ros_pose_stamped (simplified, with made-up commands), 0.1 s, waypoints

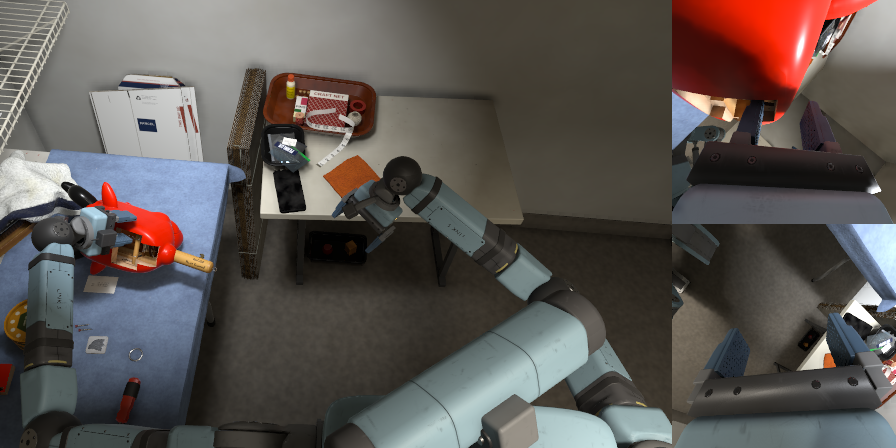R 587 136 268, -14 43 -89, 63 74 25, 94. L 601 654 180, 59 -56 -58, 58 -20 79, 46. Camera -136 224 1291, 58 -3 -81, 4 -100 7
right_pose: {position: {x: 0.5874, y: 0.1356, z: 0.2684}, orientation: {x: -0.313, y: -0.921, z: -0.185, w: 0.142}}
right_gripper: {position: 0.0940}
left_pose: {position: {x: 0.6010, y: 0.6536, z: 0.1796}, orientation: {x: 0.765, y: 0.453, z: 0.126, w: 0.440}}
left_gripper: {position: 0.0456}

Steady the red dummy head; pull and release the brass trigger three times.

right_pose: {position: {x: 0.5875, y: 0.1349, z: 0.2691}, orientation: {x: -0.313, y: -0.921, z: -0.185, w: 0.142}}
left_pose: {position: {x: 0.6117, y: 0.6438, z: 0.1696}, orientation: {x: 0.765, y: 0.453, z: 0.127, w: 0.439}}
